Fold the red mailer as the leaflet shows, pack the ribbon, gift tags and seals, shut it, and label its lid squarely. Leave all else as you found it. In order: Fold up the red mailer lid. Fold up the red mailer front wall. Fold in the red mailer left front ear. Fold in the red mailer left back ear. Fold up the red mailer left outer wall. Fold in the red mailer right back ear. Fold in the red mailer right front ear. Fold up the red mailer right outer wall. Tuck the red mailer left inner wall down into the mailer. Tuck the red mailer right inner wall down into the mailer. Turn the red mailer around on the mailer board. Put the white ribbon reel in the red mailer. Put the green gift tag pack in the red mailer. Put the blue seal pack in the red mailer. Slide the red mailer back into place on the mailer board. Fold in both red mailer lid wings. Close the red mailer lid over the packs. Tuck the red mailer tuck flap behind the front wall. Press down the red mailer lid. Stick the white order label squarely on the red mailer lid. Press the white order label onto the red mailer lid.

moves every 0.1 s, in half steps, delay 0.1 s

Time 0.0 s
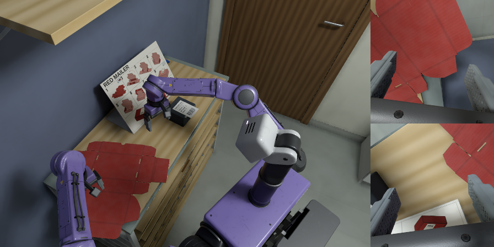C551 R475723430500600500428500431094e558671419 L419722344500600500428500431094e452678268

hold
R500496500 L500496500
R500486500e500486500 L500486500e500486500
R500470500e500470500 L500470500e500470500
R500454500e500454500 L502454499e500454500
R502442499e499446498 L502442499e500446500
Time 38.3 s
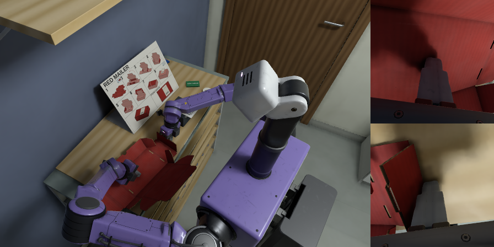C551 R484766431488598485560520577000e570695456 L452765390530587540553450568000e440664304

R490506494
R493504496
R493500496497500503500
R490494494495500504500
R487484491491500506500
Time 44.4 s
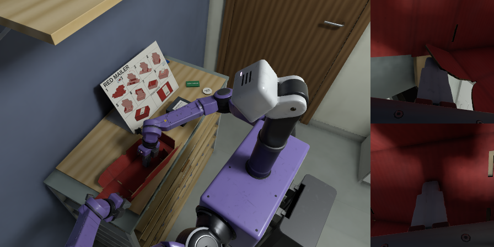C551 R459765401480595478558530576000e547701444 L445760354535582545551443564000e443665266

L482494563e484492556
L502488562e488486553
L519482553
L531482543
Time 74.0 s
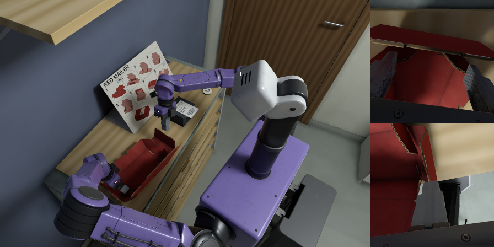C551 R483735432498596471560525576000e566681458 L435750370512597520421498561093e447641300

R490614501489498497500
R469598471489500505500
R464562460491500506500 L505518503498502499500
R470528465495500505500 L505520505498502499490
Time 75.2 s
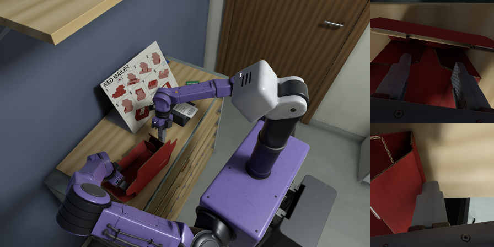C551 R477751424495591460558536573000e563691455 L437751372512597520421498561057e447641302

hold
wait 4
R495504505
hold
hold
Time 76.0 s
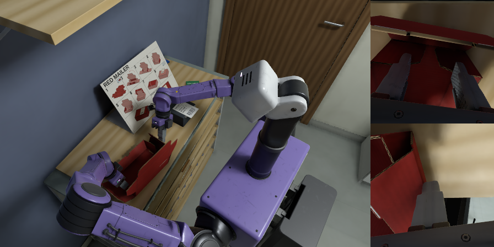C551 R477751425494591460558536573000e563691455 L437751372512597520421498561057e447641302

hold
L501518504501502502500
L501518504501502504500
L503520503501502504500
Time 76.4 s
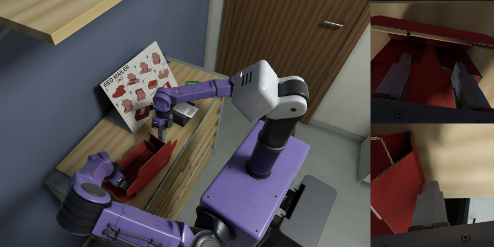C551 R477751425494591460558536573000e563691455 L437751373511597520421496561057e447641302

L503522503501500502494
L505524505501500502500
L505522505501500502494
hold
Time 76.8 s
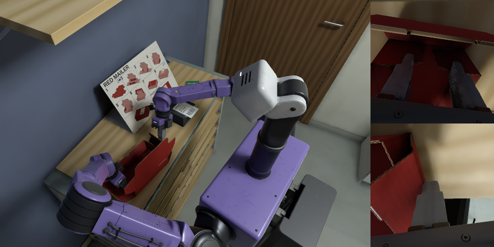C551 R477751425494591460558536573000e563691455 L438752373509597522421493561043e448640303

hold
hold
hold
L504520501498500501500
L504522501501500502495
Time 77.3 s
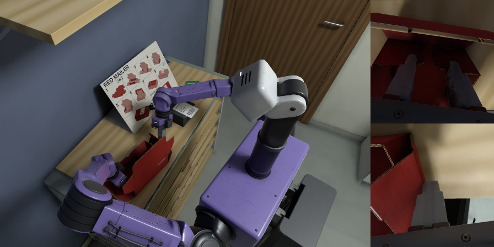C551 R477751425495591460558536573000e563691455 L438752374508597523422492561043e448640303

L507524502501500504500
L507526502501500502491
hold
hold
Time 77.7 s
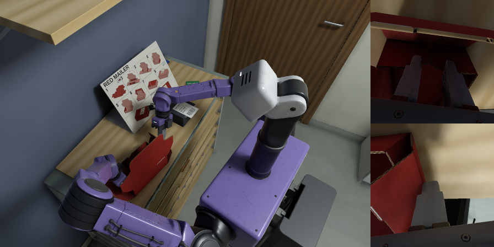C551 R477751425494591460558536573000e563691455 L439753374506597524422489561031e449639304

hold
R499502502495500504500
R496502501489500507522
R492502494483500513500
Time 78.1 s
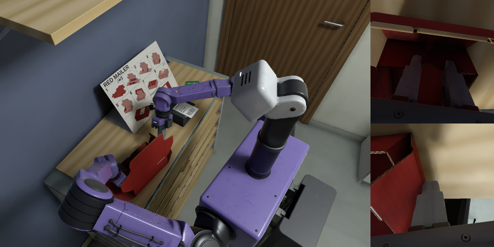C551 R477751425493590458557538573010e564692456 L439753374507597524422490561031e449640304

R484502486479500516527
R477500477481500515500
R474498472485500512511
R471496469
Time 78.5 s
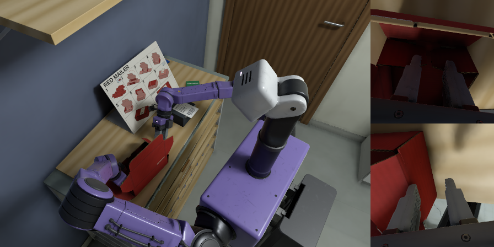C551 R475751423486585449554549568046e566694455 L439753374507597524422490561032e449640304

R470498467
R470502465499500498500
R470506465e469512486
R472514466505500495500
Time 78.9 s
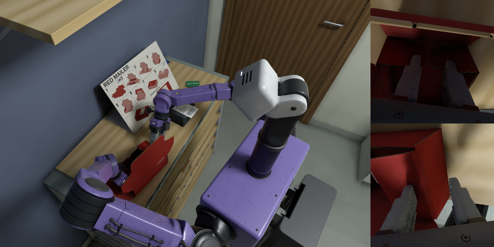C551 R470750417484583447553552567047e562696454 L439753375507597524422490561032e448640304

R476520473509500494503
R483526482521500484500
R489530489531500475500
R490532494534500472500
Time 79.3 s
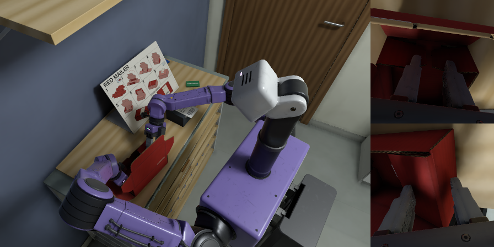C551 R467753413491589455556542571050e554695451 L439753375507597524422490561032e449640304

R493534496534500474500
R496536499534500474500
R499534504534500472497
R503528510534500474500
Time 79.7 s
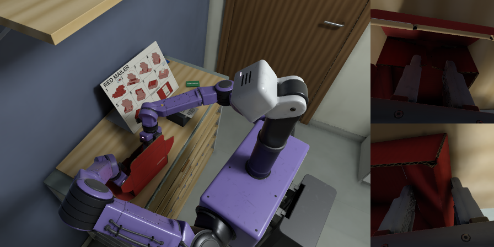C551 R467759412505596474561518577048e544691446 L439753374507597524421490561032e449640304

R504522514531500477490
R506516513526500481500
R506510515519500485490
R508504514513500488500
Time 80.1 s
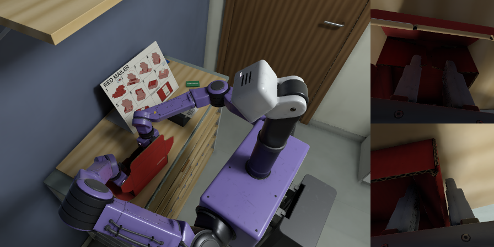C551 R468761414517598488562499578030e538688442 L439753374507597524421490561032e449640304

R506502513510500491490
R508500514508500492490
R505500511509500494490
R505500511507500494490
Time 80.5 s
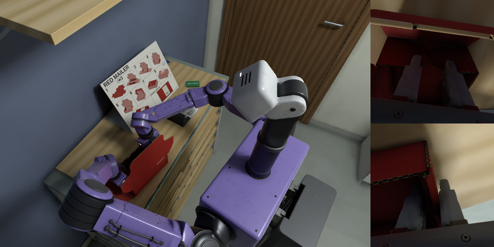C551 R469761415520598493561493579020e536687441 L439753374507597524422490561032e449640304

R502502508505502495490
R502504508505502495491
R502506506505502495492
hold
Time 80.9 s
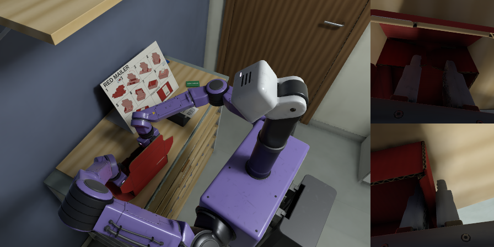C551 R470760416520598493561493579016e537686441 L439753374507597524422490561032e448640304

R502504506
hold
hold
hold
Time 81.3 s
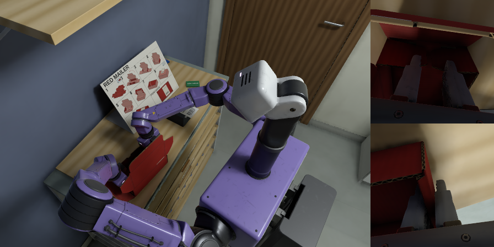C551 R470760416521598493561493579014e537686441 L439753374507597524422490561032e449640304

R501504504505502495510
R501506502
R506506498499502490500
R515502488481504470500
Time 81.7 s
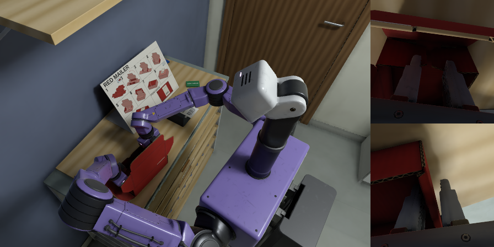C551 R470761416523597494562490578024e536686441 L439753374507597524422490561032e449640304

R531498477463506448500
R543494468450508431490
R544492465448508429500
R532496473462508450500
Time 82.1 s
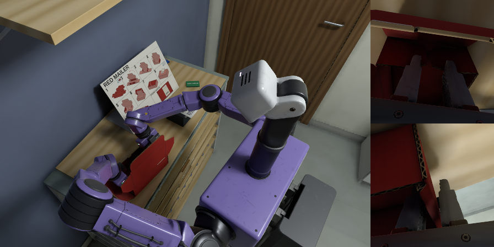C551 R476760412548584474561489578019e530687434 L439753374507597524422490561031e449640304

R518510483478504473493
R510524491
R508534492
R507538494
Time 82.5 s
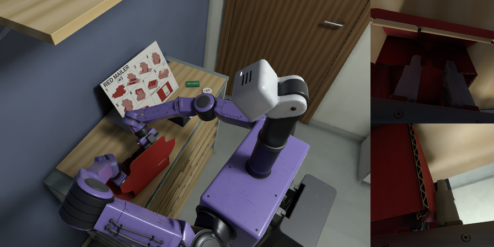C551 R478760410557572460564492577016e524691424 L439753374507597524422490561032e448640304

R507536494
R507534494502494493510
hold
hold
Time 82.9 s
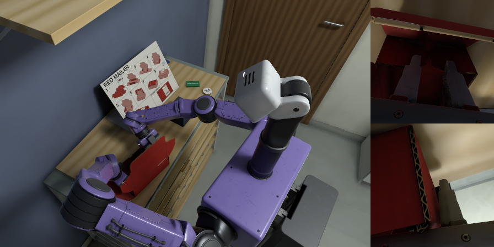C551 R478762410556574462564491576026e524692423 L439753375506597525422489561032e448640305

hold
R510522491494494487491
hold
hold
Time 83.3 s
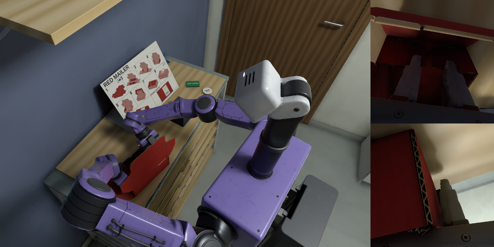C551 R477762410555575462564491576019e524692424 L439753375506597525422489561032e448640304

hold
hold
R512508492494494485491
R512496492494494485491
R509486489
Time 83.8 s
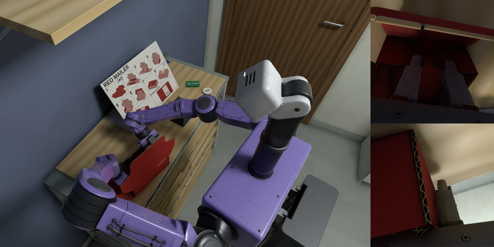C551 R477762411555575463564492577016e524692424 L440753375506597525422489561032e448640304

R509478489
R508480490
R508492492
R507508496 L498520501
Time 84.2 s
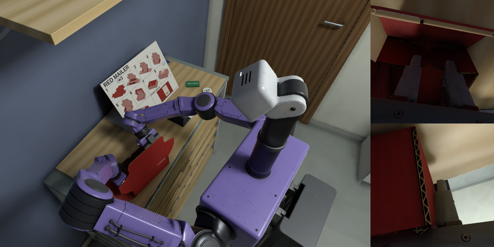C551 R478759410557573462563491577015e524690426 L439753374507597524422490561032e449640304

R507518496 L499520502
R507526496
R507528496
R505530495
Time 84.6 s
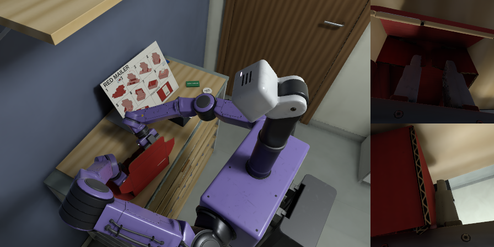C551 R478761410557572461564492577015e524692425 L440753375507597524421491561032e449640304

R505532495502494491510 L495518497
hold
hold
hold
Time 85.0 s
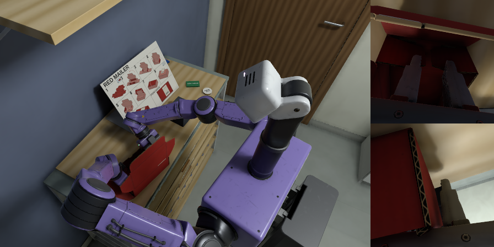C551 R478762410555574462564491576025e524692423 L440753375506597525422489561031e448640305

R511526493 L495520497
R512524492492492486492
hold
hold
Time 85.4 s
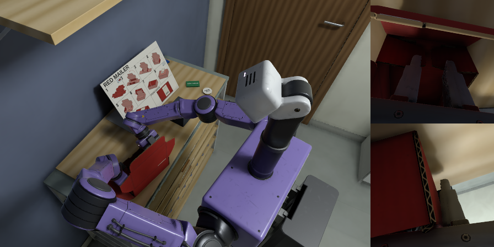C551 R477762410554576463564491576021e524692423 L440753375506597525422489561031e448640305

hold
R514524492493496483495
hold
hold
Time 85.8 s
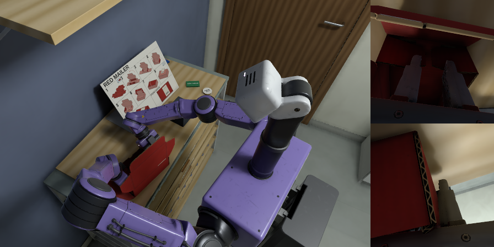C551 R477762411555576464563491577020e524692423 L440753375506597525421489561031e449640305

hold
R512514491
R512504491492496486500
R512496491
R511490489492498488510
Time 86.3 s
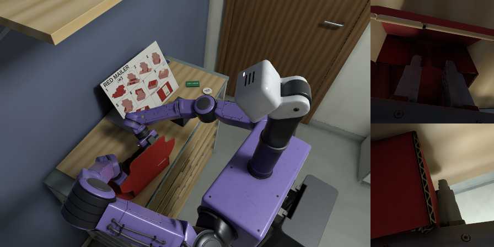C551 R477762411556574464562491578019e524692424 L440753375506597524421490561031e449640304

R511490487495504491504
R510494485498508492500 L496518499
R510498491498508494500
R509498494499506496486
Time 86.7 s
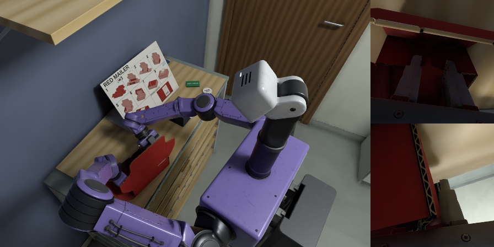C551 R479760408558571461564490576023e525691427 L439753374507597525421490561031e449640304

R505500496498502499500
hold
hold
hold
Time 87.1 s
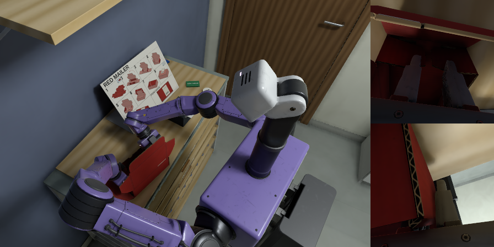C551 R480759408557571459566492575014e527691429 L439753374507597524422490561032e449640304

hold
R503510497503498495506 L498520499
R503514497
R503518497
R503522497
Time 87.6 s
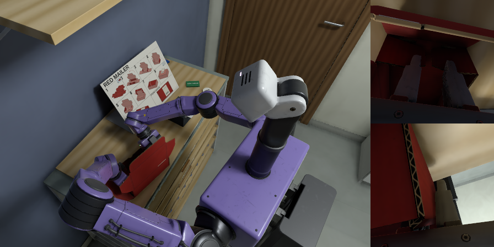C551 R480760408557571458566491575015e526691428 L439753375507597524422490561032e449640304

R505528496
R505532496503498497505
R505534496
R505534495500498494500
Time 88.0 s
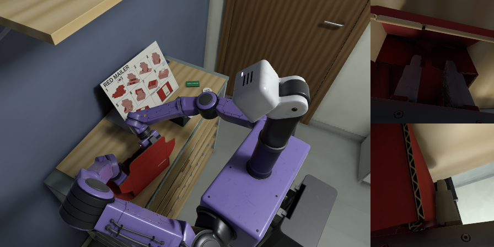C551 R480760408556572459566492575015e527692428 L439753374507597525422490561032e448640304

hold
hold
hold
hold
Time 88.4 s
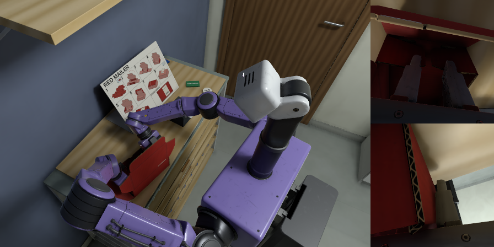C551 R480761408555573459566492575015e527692428 L439753374506597525422489561032e448640304

R507528494
hold
hold
R507528494499498490510
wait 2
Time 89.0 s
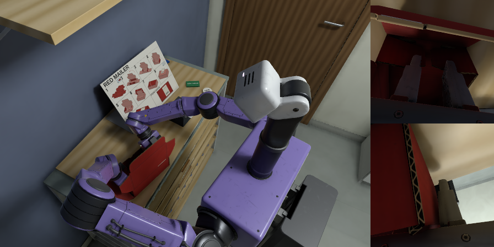C551 R480762408554574460566492574025e527692429 L439753374506597525422489561032e449640304

hold
hold
R509522494494496487490
hold
